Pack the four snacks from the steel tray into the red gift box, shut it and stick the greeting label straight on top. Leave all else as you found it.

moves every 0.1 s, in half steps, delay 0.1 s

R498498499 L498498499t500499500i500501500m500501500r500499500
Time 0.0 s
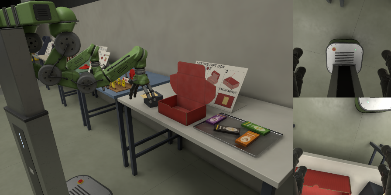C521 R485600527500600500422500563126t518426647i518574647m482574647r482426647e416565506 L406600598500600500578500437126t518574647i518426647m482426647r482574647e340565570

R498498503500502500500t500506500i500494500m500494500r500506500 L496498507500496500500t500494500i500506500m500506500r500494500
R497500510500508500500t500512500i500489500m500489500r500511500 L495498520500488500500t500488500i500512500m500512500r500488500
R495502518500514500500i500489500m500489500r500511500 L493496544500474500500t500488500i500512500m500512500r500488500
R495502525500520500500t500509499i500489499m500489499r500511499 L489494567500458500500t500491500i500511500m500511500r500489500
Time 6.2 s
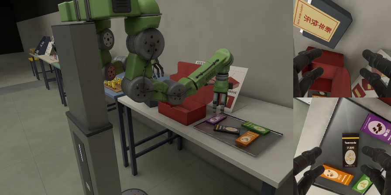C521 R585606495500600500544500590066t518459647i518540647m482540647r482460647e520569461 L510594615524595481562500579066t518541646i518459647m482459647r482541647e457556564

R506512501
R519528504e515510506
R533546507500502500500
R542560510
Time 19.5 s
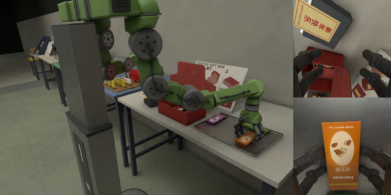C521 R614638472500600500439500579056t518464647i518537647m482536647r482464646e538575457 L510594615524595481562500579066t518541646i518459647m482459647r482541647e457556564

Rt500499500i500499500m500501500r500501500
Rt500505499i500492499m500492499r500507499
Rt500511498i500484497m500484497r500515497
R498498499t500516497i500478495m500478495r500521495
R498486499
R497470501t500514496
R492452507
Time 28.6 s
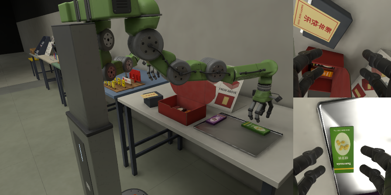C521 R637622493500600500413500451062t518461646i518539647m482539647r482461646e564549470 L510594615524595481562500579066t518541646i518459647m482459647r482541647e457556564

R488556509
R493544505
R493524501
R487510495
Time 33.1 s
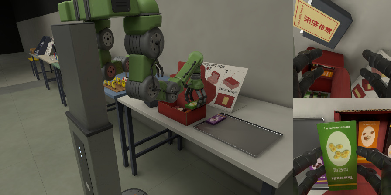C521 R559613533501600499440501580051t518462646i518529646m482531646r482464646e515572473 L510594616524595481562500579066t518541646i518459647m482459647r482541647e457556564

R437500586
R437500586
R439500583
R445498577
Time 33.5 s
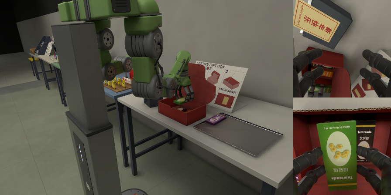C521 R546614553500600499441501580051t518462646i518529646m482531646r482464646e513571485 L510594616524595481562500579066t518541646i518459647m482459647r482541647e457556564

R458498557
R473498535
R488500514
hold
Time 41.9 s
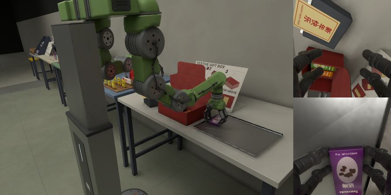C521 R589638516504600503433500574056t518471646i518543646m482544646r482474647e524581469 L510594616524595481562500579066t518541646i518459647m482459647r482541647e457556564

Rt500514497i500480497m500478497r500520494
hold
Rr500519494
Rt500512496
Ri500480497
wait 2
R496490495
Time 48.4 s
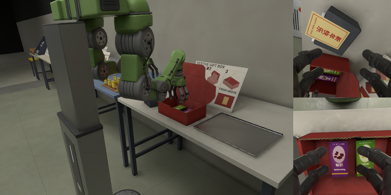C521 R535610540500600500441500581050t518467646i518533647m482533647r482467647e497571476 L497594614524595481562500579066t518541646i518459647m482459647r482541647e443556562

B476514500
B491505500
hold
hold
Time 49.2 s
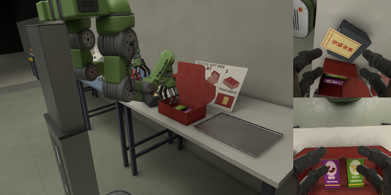C521 R523610539500600500441500581050t518467646i518533647m482533647r482467647e485571475 L485594613524595481562500579066t518541646i518459647m482459647r482541647e431556561

hold
hold
hold
R515496490503492499500t500503500i500496500m500497500r500503500 L512502495500502500500t500497500i500503500m500503500r500497500
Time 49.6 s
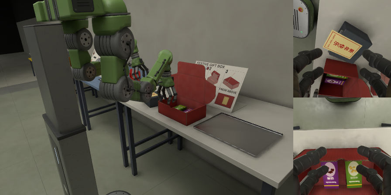C521 R521609539500600500441501581050t518467646i518533647m482533647r482467647e485571475 L484594613525595481562500579066t518541646i518459647m482459647r482541647e431556561

R530492480505480499500t500509500i500491500m500491500r500509500 L521506496500504500500t500491500i500509500m500509500r500491500
R558488466507464499500t500512500i500488500m500488500r500512500 L532508495500506500500t500488500i500512500m500512500r500488500
R587484457510452499500t500512500i500488500m500488500r500512500 L541508496500508500500t500488500i500512500m500512500r500488500
R603482453513444498500t500503499i500495499m500495499r500504499 L552510497503510499500t500488500i500512500m500512500r500488500
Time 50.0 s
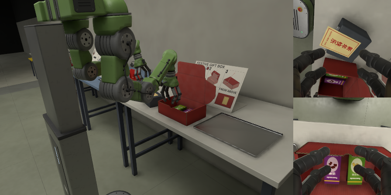C521 R529608535500600503429498571036t518475646i518526647m482526647r482474647e487571473 L488595612524595479564501577052t518534647i518466647m482466647r482534647e434557563

R608482448514440496500t500507498i500489497m500489497r500511497 L563512499503510499500t500488500i500512500m500512500r500488500
R606482448514440496500t500500501i500499500m500499500r500501500e548466484 L566506501501512498500t500496499i500507498m500507498r500493498e524502511
R606480448514440496500t500505499i500493498m500493498r500507498e527476493 L565498503501512498500t500485495i500522492m500522492r500478492e546480524
R604482447514440496500t500499501i500502501m500502501r500498501 L564494504500512500500t500498500i500503500m500503500r500497500e550472526
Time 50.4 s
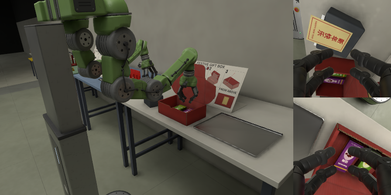C521 R552605525498599513406494533018t518483645i518516645m482516645r482483645e497566469 L502598613522595478570500571025t518520646i518479647m482479647r482521647e442556567

R606482448513438498500t500503499i500496499m500496499r500504499e579454494 L564494504500512500500t500491498i500512497m500512497r500488497e528488516
R607480450514438496500t500506498i500491497m500491497r500509497e588448495 L562492508503510499500t500505503i500493504m500493504r500507504e550472526
R605480456514440496500t500499500i500502501m500502501r500498501 L559492506503510499500e547460522
R599482480514442496500t500497501 L546492503501508498500
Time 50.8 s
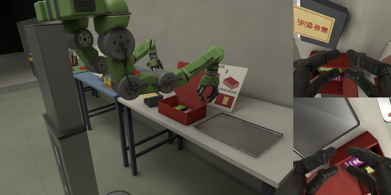C521 R573601516492598520401493492016t518484646i518515645m482515645r482484645e514557467 L514597614520595476576501565009t518513645i518489644m482489644r482511644e453550572

R587482508514446496500r500493503 L535494504501506498500
R566482526510456494500t500498501 L524496502501504498500
R545484537507466495500 L518496501501504498500r500501500
R521490528505480496500 L509498500
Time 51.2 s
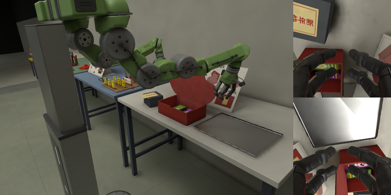C521 R595598514482595525415498448019t518482646i518517646m482517646r482482646e534541470 L525596615518595475580501560020t518518647i518482647m482482647r482517647e459543576

L500496500
R495498501
R496496500
hold
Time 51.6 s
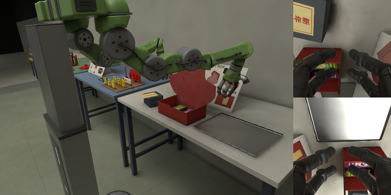C521 R599596518481595525420500441020t518482646i518518646m482518646r482482647e538536473 L527596616518595475581500559020t518518647i518482647m482482647r482518647e461542576

hold
hold
R495498501
R492498502 L494498499
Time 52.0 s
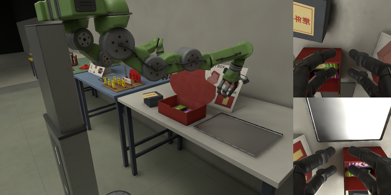C521 R599597518482595525419500441020t518482646i518518646m482518646r482482647e538536473 L527596616518595475580500559020t518518647i518482647m482482647r482518647e461542576

R491498500
hold
hold
hold
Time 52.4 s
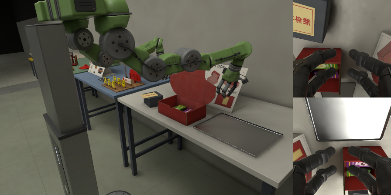C521 R598597519482595525419500441020t518482646i518518646m482518646r482482647e537537473 L526596616518595475580500559020t518518647i518482647m482482647r482518647e460542576

R490498506 L503498490
R482498515t500502500i500498500m500498500r500502500 L510498478t500498500i500502500m500502500r500498500
R473498526t500505499i500493498m500493498r500508498 L516498468t500495498i500506498m500506498r500494498
R467498534t500502500i500499500m500499500r500502500 L523498460t500498500i500502500m500502500r500498500
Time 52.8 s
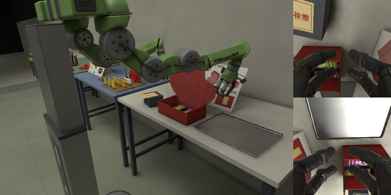C521 R597597520482595525419500441020t518482646i518518646m482518646r482482647e536538474 L528596614518595475580500559019t518518647i518482647m482482647r482518647e461543575

R467498538t500505498i500492497m500492497r500509497 L525498459
R467498538t500501501i500500501m500500501r500499501 L525498459t500499501i500500501m500500501r500500501
R470498536t500503499i500496499m500496499r500505498 L522500462t500496498i500506498m500506498r500494498
R473498531t500499501i500502502m500502502r500499502 L520500465t500498500i500502500m500502500r500498500
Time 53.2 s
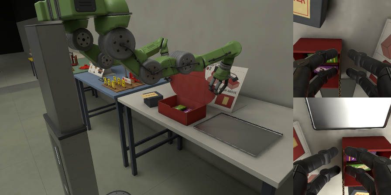C521 R589596530482595525419500441009t518487646i518512645m482512645r482488645e532541478 L534596604518595475580500559014t518515647i518485647m482485647r482515646e463544571

R478498522t500504500i500498501m500498501r500503501 L514498476t500495500i500504500m500504500r500496500
R486498513t500503501i500498501 L507498483t500497501i500502501m500502501r500498501
R493498505i500496500m500496500r500504500 L502498492t500496501i500504501m500504501r500496501
R496498500t500504500i500496500m500496500r500505500 Lt500495500i500504500m500504500r500496500
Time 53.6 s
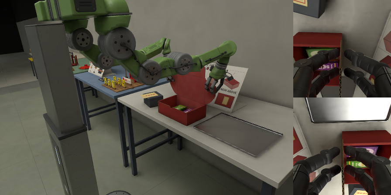C521 R586596534482595525419500441006t518489646i518511646m482511646r482490647e530542480 L537596600518595475580500559006t518511646i518489646m482489646r482511646e465545568

Rt500505500i500496500m500496500r500505500 Lt500495500i500505500m500505500r500495500
Ri500496500m500496500r500501500 Lt500497499m500502499
Rt500504498i500493497m500494497r500507496 Lt500491496i500513494m500514494r500488495
Rt500511493i500481490m500482490r500519489 Lt500484491i500524486m500525486r500478487
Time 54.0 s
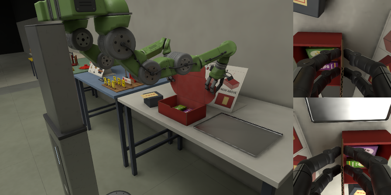C521 R586596534482595525419500441000t518493647i518509647m482509647r482492647e530542480 L538596600518595475580500559000t518507647i518491647m482491647r482507647e465545568

Rt500519488i500471482m500472482r500530481 Lt500478486i500531479m500532479r500471480
Rt500520488i500470481m500471482r500531481 Lt500479487i500530480m500531480
L497496498i500530481m500530481r500472482
R498494496 L495494497
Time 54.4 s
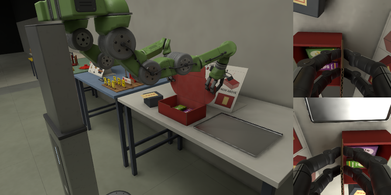C521 R586597534482595525419500441000t518494645i518507646m482507645r482494646e530542480 L538597600518595475581500559000t518506646i518493646m482493646r482506645e465545568

hold
hold
hold
R496498495500506500500 L496496500500494500500
R494498494500512500500 L493496496500488500500
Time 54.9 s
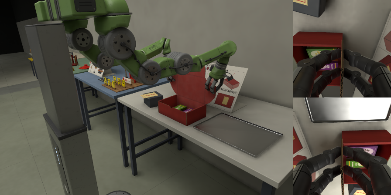C521 R586596534482595525419500441000t518494645i518507646m482507645r482494646e530542480 L538596600518595475580500559000t518506646i518493646m482493646r482506645e465545568

R489498491500520500500 L489496491500480500500
R484496491500530500500 L485496489500470500500
R483496490500536500500 L485498487500464500500
R482498492500536500500 L486498488500464500500
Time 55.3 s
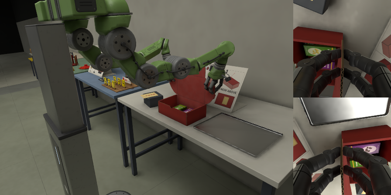C521 R584596533486595528411500454000t518494645i518507646m482507645r482494646e526547478 L536596599522595478570500571000t518506646i518493646m482493646r482505645e462550565

R482500495500536500500 L487498486500464500500
R482500495500538500500 L490498485500462500500
R481498496499538502500 L491498483500462500500
R481498496501538503500 L491498483500464500500
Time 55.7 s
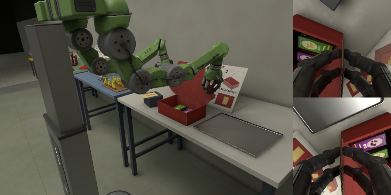C521 R581596532495595531402501480000t518494646i518506645m482507646r482495646e519555475 L534596596527595486548500588000t518506646i518494646m482493646r482505645e458558560

R482498499502536501500 L494498483498462499500
R481498501500536500500 L494498483498462499500
R481498501500538500500 L495498481500464500500
R482498503500538500500 L497498482500464500500
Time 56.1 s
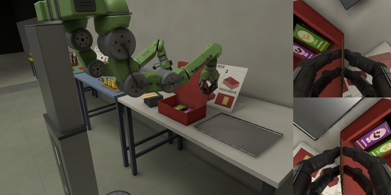C521 R578596532503595531400500509000t518494646i518506645m482507646r482494646e514560473 L533596593530595494521500598000t518506646i518494646m482493646r482506645e454563555

R481498505499536502500 L498498483500464500500
R481498505502536501500 L499498481500464500500
R481500505503538499500 L499498481499462497500
R481500505503536499500 L498500478499462497500
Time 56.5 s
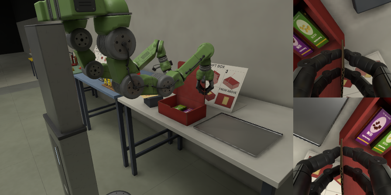C521 R575596533511595529407500537000t518494645i518506645m482507645r482494646e508564473 L533596590530595503493499600000t518506646i518494646m482493646r482506645e453567551

R479500504504536498500 L498500478502464497500
R479500504505536496500 L498500478504466493500
R477504503508534493500 L495504476504466489500
R476506502510532490500 L493506475505466487500
